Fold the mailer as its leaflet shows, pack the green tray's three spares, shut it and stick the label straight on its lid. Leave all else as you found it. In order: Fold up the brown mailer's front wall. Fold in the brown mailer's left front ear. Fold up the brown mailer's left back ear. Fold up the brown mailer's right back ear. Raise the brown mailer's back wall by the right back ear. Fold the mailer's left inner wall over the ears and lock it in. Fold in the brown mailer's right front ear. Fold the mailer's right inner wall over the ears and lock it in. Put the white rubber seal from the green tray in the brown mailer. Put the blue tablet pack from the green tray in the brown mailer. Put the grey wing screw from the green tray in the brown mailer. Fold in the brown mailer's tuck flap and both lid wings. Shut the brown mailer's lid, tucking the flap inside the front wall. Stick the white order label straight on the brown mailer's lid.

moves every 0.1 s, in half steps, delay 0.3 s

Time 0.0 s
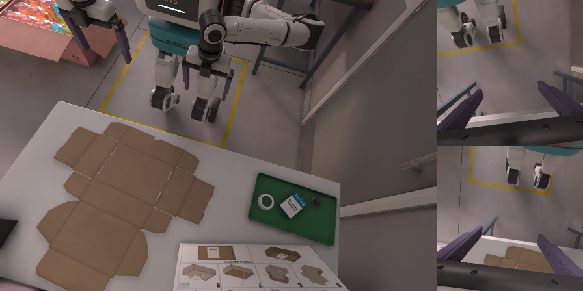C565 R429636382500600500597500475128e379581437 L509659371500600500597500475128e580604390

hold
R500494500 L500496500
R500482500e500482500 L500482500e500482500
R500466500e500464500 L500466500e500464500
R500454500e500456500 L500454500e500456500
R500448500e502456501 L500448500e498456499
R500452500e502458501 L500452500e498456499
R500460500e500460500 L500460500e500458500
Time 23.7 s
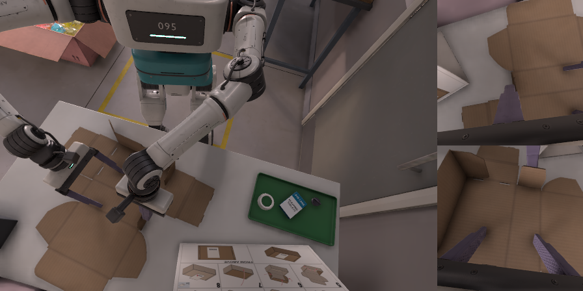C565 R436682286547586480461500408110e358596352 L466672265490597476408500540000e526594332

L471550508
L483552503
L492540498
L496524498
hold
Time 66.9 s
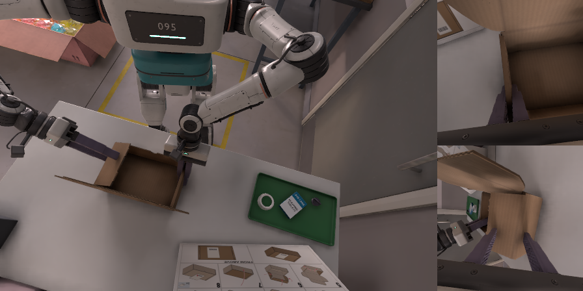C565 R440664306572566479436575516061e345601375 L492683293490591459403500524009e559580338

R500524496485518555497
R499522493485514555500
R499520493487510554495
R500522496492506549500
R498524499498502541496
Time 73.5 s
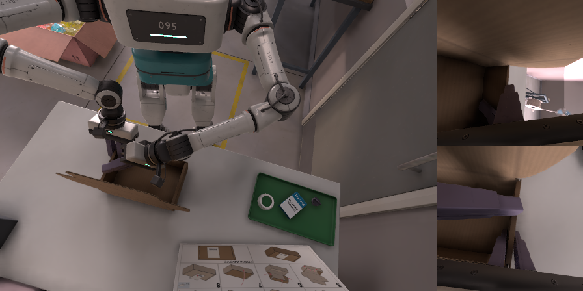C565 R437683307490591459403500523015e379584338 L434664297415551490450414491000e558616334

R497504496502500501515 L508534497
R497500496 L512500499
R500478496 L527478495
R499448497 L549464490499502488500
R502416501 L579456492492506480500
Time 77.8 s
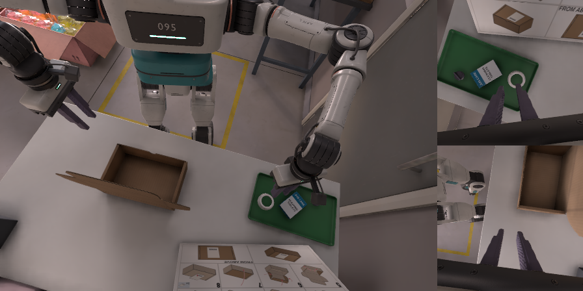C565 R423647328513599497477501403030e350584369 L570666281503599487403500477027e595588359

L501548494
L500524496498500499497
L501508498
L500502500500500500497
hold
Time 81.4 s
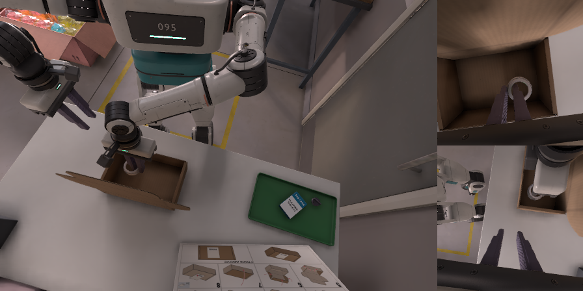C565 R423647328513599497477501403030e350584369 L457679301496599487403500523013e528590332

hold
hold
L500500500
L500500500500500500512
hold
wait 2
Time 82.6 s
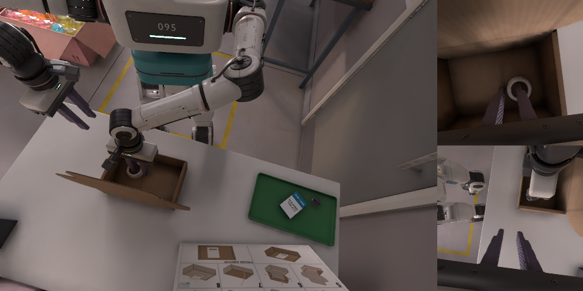C565 R423647328513599498477501403030e350584369 L457679301496599486403500523025e528591332

L543422494500506500540
L572452488499510502540
L596478484499514502540
L611492482499516502521e608490516
L618500481497518501500
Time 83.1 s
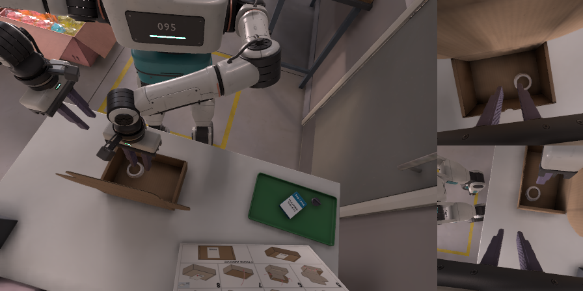C565 R423647328514599497477501403030e350584369 L466661300495599485404499527054e539581334

L620500482497518501500
L620500482497518501500
L620500482497518501500
L620500482497516501500
L618500481497516501500
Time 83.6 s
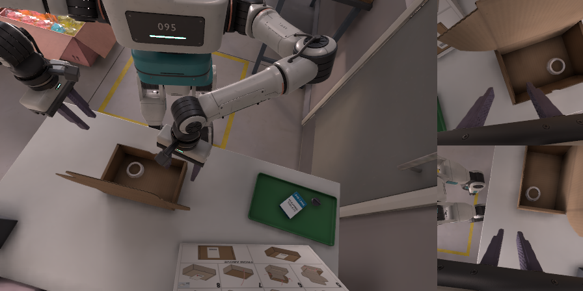C565 R423647328514599497477501403030e350584369 L498660295490598484410498543075e570582341

L618500481498518499500e569516551
L620500482498518499500e562516552
L620500482497518501500e555520551
L618500481497518501500
L618500481497518501500
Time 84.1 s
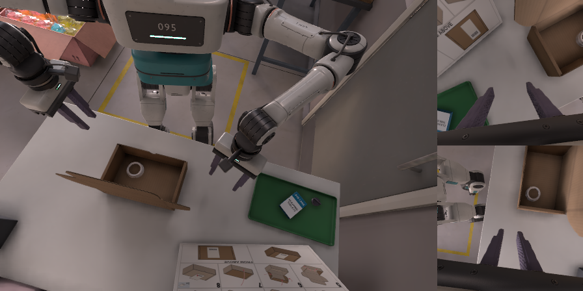C565 R423647328514599497477501403030e350584369 L531660289486598483418498558075e592588356

L618500481497518501500
L620500482497518501500
L620500482497518501500
L620500482496518500500
L615500482496518500500e501506498
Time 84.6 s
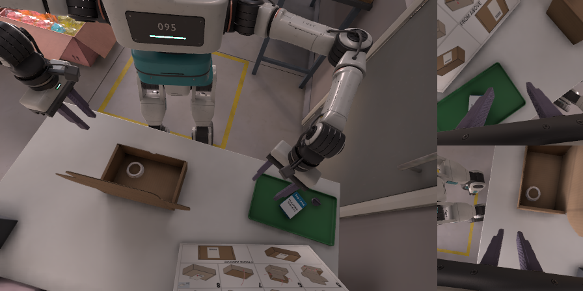C565 R423647328514599497477501403030e350584369 L565660284481597484429498571075e602594367

L596498484497514501500e494500490
L572498488498510499500
L541502493498506499500
hold
L501500498499500497500
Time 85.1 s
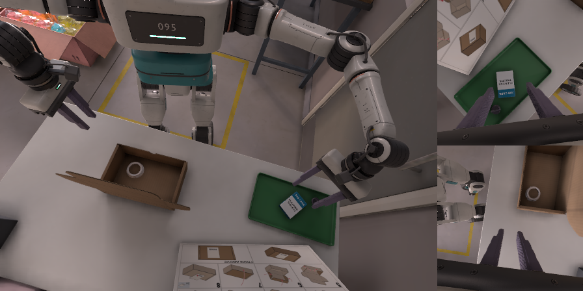C565 R423647328513599497477501403030e350584369 L593660280477596484440499580075e602596366

L500498500
hold
hold
hold
L495518496500500500497
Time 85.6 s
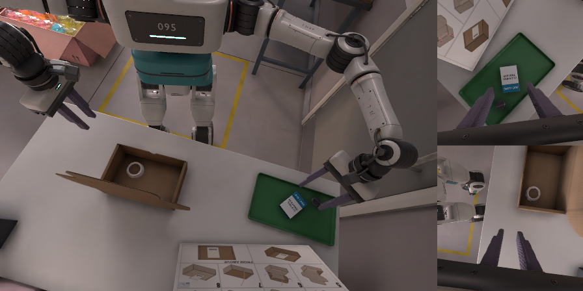C565 R423647328513599497477501403030e350584369 L594660280477596484441500581075e602596366

L489540490500502500496
L484564488
L480578486500502500500
L482574487
L486562489498500499497
L490540493
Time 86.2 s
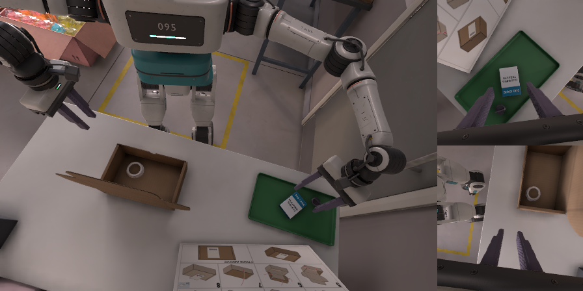C565 R423647328513599497477501403030e350584369 L592670278477596484442499581073e601601363

L495520497500500500497
L498508499
L501502498500500500497
hold
L500500500500500500497
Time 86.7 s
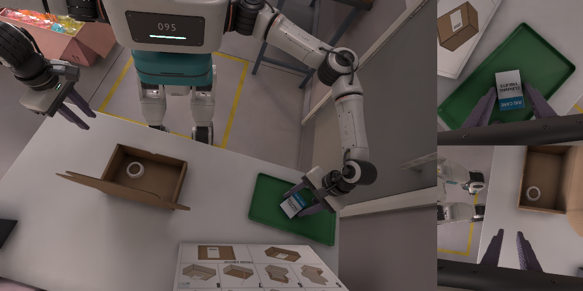C565 R423647328513599497477501403030e350584369 L589682276477596484442499582065e599605360

hold
L500500500500500500497
hold
L500500500500500500497
hold
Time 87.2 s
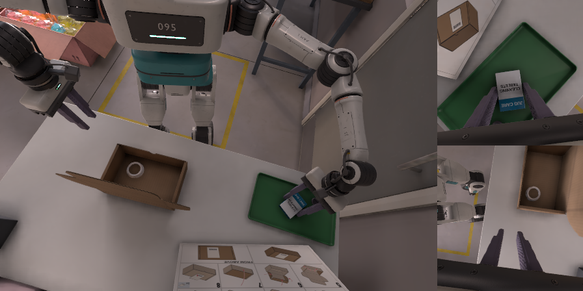C565 R423647328513599497477501403030e350584369 L589683276477596484442500582056e599605360

L500500500500500500497
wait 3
L500472500
L493446501
L464438505497496501500
L431444509497490501500e512464521
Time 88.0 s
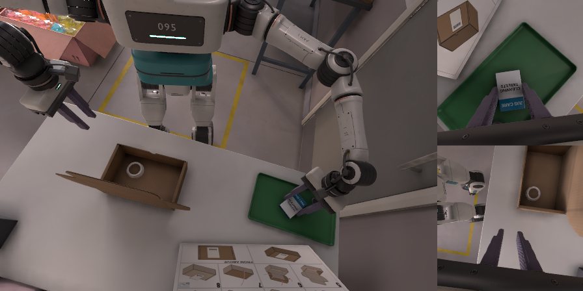C565 R423647328513599498477501403030e350584369 L589682276477596485442499582054e599604361

L403456513497486501500
L387468514497486501500
L381476516497486501500
L379476517495484502500
L377476516495482502500
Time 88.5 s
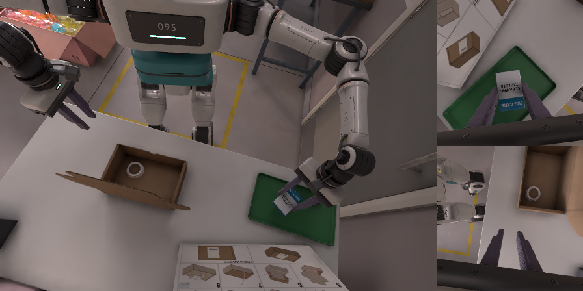C565 R423647328513599498477501403030e350584369 L572667278478596480436501577054e601597365

L379476515496482503500e472472471
L379482515501482503500e461468461
L380488513501478503500e448470451
L379492512501476503500
L378496514504474502500
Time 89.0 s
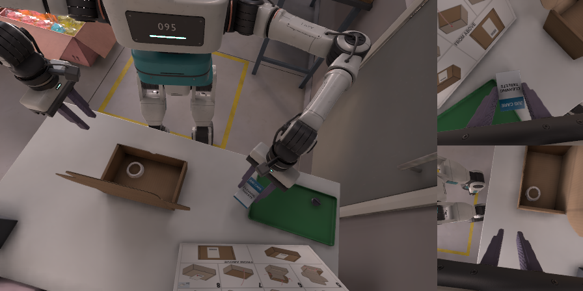C565 R423647328513599498477501403030e350584369 L538661282482595473425504566054e595590358

L378498514505472503500
L379498512504472502500
L380498513504474502500e398478453
L380500513504474502500e392480461
L387506512504476502500e393490468
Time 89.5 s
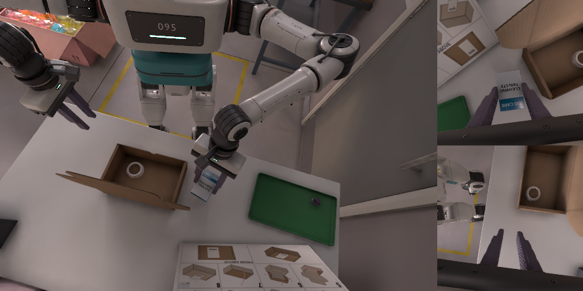C565 R423647328513599498477501403030e350584369 L504659286487595472411502546054e573583343

L398518513504478502500
L431552509501484503500
L462582504499492502500
L487588500
L498574499
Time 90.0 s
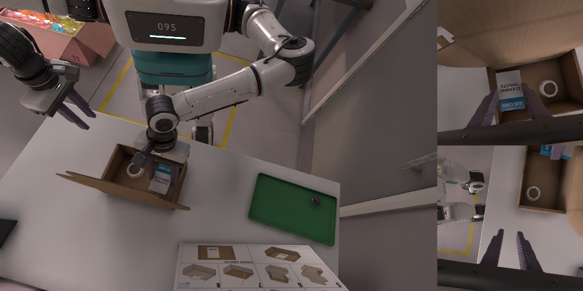C565 R423647328513599497477501403030e350584369 L474663290493596473403500524054e546583334

L500548500
L500524500
hold
hold
L502500501
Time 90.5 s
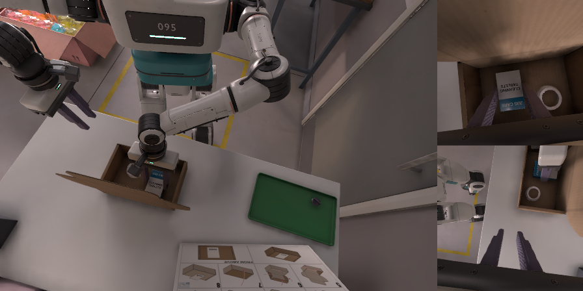C565 R423647328513599497477501403030e350584369 L471681290493596473402500522054e542591332

hold
L500500500
hold
L500500500500500500515
hold
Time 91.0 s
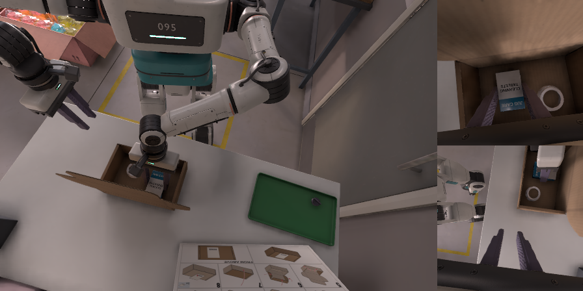C565 R423647328513599497477501403030e350584369 L471682290493596473403500522054e542591332

hold
hold
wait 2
L500484500
L500460500
L504432500
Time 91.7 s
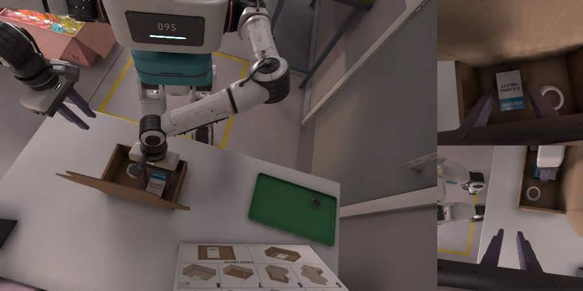C565 R423647328513599497477501403030e350584369 L471682290493596473403500522069e542592332

L513410500
L536416500500500500479
L567444499
L594472499497502501500e584478527
L612490498e601488535
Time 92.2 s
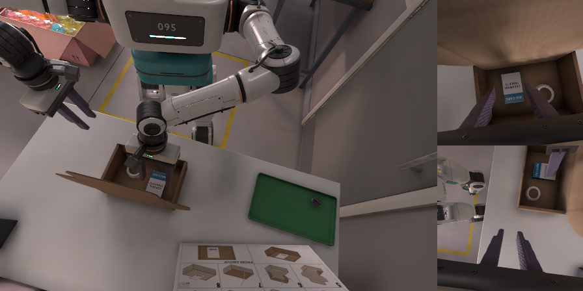C565 R423647328514599497477501403030e350584369 L475664290493596472403499522069e548582335

L621500498497502501500e604502541
L623502499e603508550
L623502499498502499500e596512555
L623500499496502498500e590514561
L623502499
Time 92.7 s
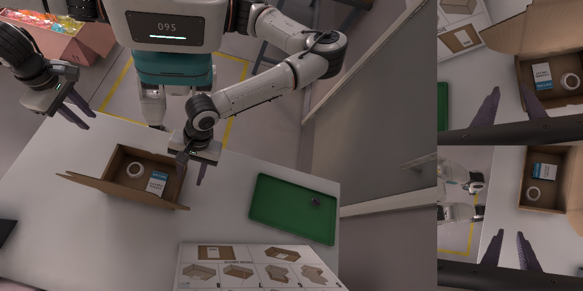C565 R423647328514599498477501403030e350585369 L506660290491595470403499524048e576581345

L623502499497500501500
L623502497497502501500
L623500497497502501500
L623500499498500499500e550526571
L623500499496500498500e539522566
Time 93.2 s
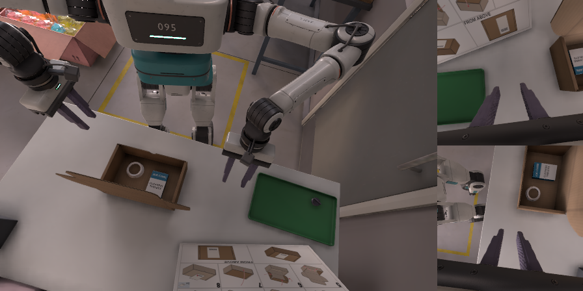C565 R423647328514599497477501403030e350584369 L540660289490594467403499526048e599587364

L623500497496502500500e532520562
L623502499e527526555
L623500499498502499500e520526545
L623502497496502498500e514518536
L622502497496502500500
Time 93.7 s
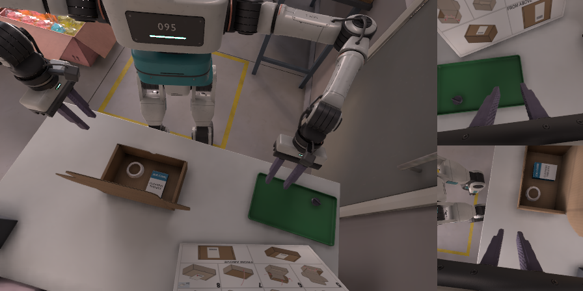C565 R423647328514599497477501403030e350584369 L574660289489593464404499527048e610595382

L621500498
L609500499498500499500
L583500498496500498500
L552500498
hold
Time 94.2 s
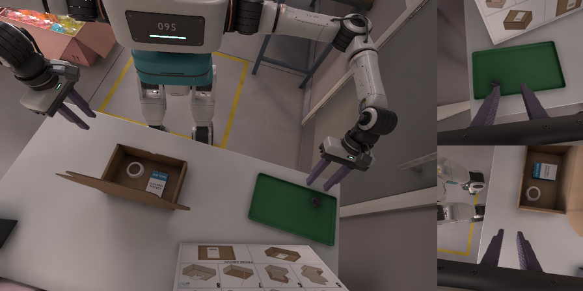C565 R423647328513599497477501403030e350584369 L607661288487592462404499529048e613599389

L503500499
hold
L500500500500500500500
hold
hold
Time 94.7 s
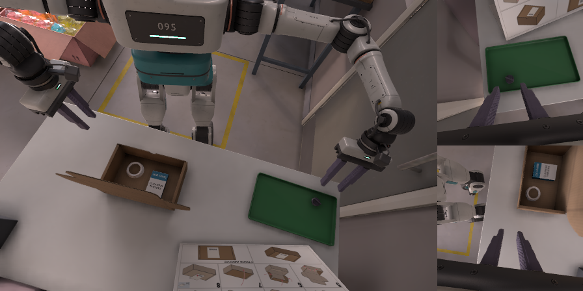C565 R423647328513599497477501403030e350584369 L614661288488591461404500529048e613599389

L497518492500500500497
L495538482
L492560474
L492572470
L492570470500500500497e487508463
L492560474e487506463
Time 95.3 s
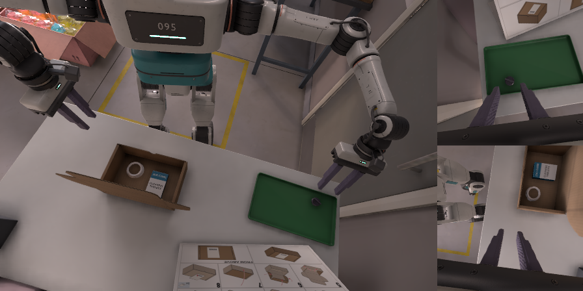C565 R423647328513599497477501403030e350584369 L613668285488591461404499529045e612600385

L495538482498500499497
L499520493
L501506498498498499497
hold
L500500500500500500497
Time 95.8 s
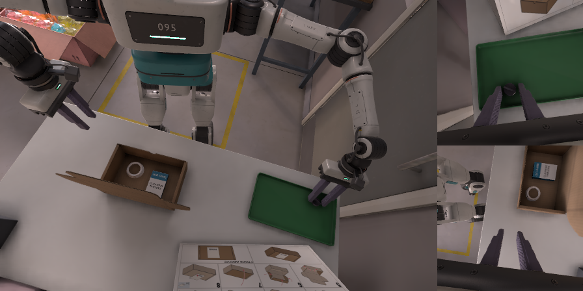C565 R423647328513599497477501403030e350584369 L611682279488591461404499529039e609602378

L500500500
L500500500500500500497
hold
L500500500500500500497
hold
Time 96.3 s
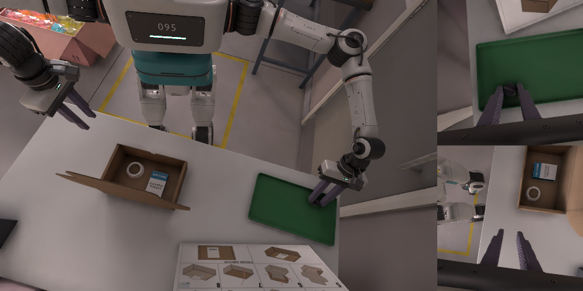C565 R423647328513599497477501403030e350584369 L611682279488591461404500528030e609602378

L500494500500500500497
L500472500
L493450501
L461446503501502503500
L426452506502502505500
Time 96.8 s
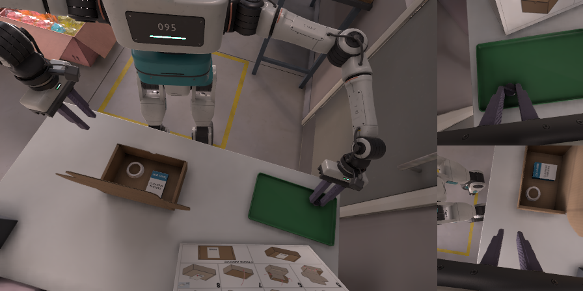C565 R423647328513599498477501403030e350584369 L611678279488591461404500528027e609602378

L396466508501504507500
L379480511498504508500
L374488512498504508500e498486499
L374488512500506509500
L372486512499506511500
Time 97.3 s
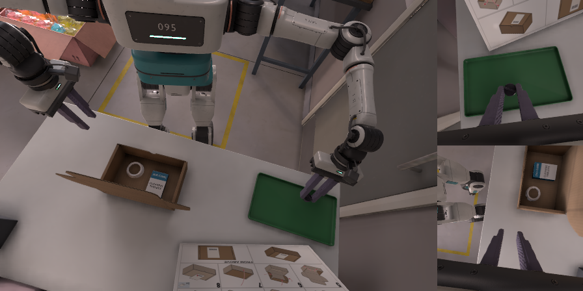C565 R423647328513599498477501403030e350584369 L589669281483590461405495531027e610599381

L372486512499504511500
L371488513500504509500
L372486512500506509500e479480461
L372486512499506511500e473476456
L372486512499504511500e471478455
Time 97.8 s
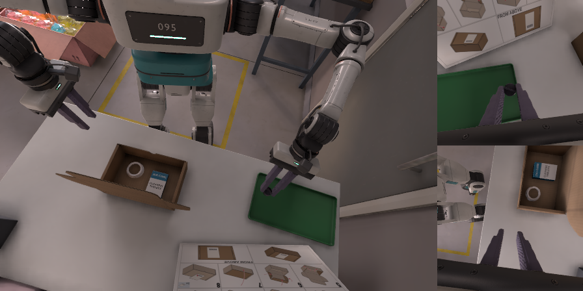C565 R423647328513599498477501403030e350584369 L554665284474588461407488535027e607595376

L374488512500504509500e464480450
L374486512500504509500e459480447
L373486510499504511500e453478446
L372486512499506511500
L374486512498506508500
